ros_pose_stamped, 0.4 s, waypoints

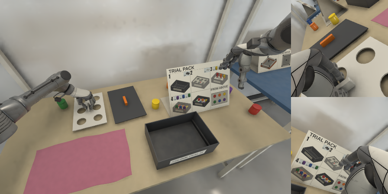R 547 -329 379, 0 0 -100, 100 0 0, 104, tips 9 -10 133, 25 112 135, 7 113 135, -11 113 131. L 717 343 31, -1 0 -100, -27 96 0, 5, tips 17 -38 134, 25 -60 135, 6 -60 135, -11 -44 67. Base. Head -1 44. Camera 139 -2 668, 72 -2 -69, -2 -100 0
right_pose: {position: {x: 0.5472, y: -0.3286, z: 0.3794}, orientation: {x: -0.707, y: -0.707, z: 0.001, w: 0.001}}
right_gripper: {position: 0.1037}
right_thumb: {thumb_x: 0.0088, thumb_y: -0.0100, thumb_z: 0.1331}
right_index: {index_x: 0.0249, index_y: 0.1123, index_z: 0.1349}
right_middle: {middle_x: 0.0065, middle_y: 0.1127, middle_z: 0.1353}
right_ring: {ring_x: -0.0114, ring_y: 0.1131, ring_z: 0.1313}
left_pose: {position: {x: 0.7173, y: 0.3426, z: 0.0308}, orientation: {x: 0.135, y: -0.991, z: 0.000, w: 0.004}}
left_gripper: {position: 0.0052}
left_thumb: {thumb_x: 0.0166, thumb_y: -0.0385, thumb_z: 0.1339}
left_index: {index_x: 0.0252, index_y: -0.0601, index_z: 0.1350}
left_middle: {middle_x: 0.0063, middle_y: -0.0596, middle_z: 0.1350}
left_ring: {ring_x: -0.0107, ring_y: -0.0437, ring_z: 0.0673}
base: {forward: 0.0000, left: 0.0000, turn_left: 0.000}
head: {pan: -0.024, tilt: 0.764}

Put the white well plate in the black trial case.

right_pose: {position: {x: 0.5469, y: -0.3286, z: 0.3797}, orientation: {x: -0.707, y: -0.707, z: 0.000, w: 0.001}}
right_thumb: {thumb_x: 0.0088, thumb_y: -0.0099, thumb_z: 0.1331}
right_index: {index_x: 0.0249, index_y: 0.1122, index_z: 0.1349}
right_ring: {ring_x: -0.0114, ring_y: 0.1130, ring_z: 0.1314}
left_pose: {position: {x: 0.7025, y: 0.3089, z: 0.0768}, orientation: {x: 0.190, y: -0.982, z: -0.001, w: 0.002}}
left_gripper: {position: 0.0000}
left_thumb: {thumb_x: 0.0176, thumb_y: -0.0535, thumb_z: 0.1278}
left_index: {index_x: 0.0239, index_y: -0.0531, index_z: 0.1325}
left_middle: {middle_x: 0.0059, middle_y: -0.0522, middle_z: 0.1318}
left_ring: {ring_x: -0.0107, ring_y: -0.0447, ring_z: 0.0623}
base: {forward: -0.0004, left: 0.0001, turn_left: 0.000}
